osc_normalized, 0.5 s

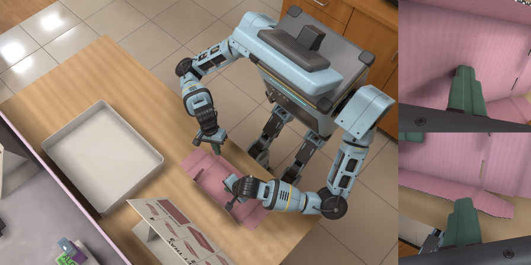R 389 -108 79, 4 38 -92, 38 -86 -34, 0. L 456 20 15, 0 -47 -88, 1 -88 47, 0. Base. Camera 916 399 1519, -32 -38 -87, -72 69 -3

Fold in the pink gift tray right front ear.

[-0.097, -0.201, -0.328, -0.009, -0.052, 0.183, 1.00, 0.000, 0.000, 0.000, 0.000, 0.000, 0.000, 0.99, 0.000, 0.000, 0.000]
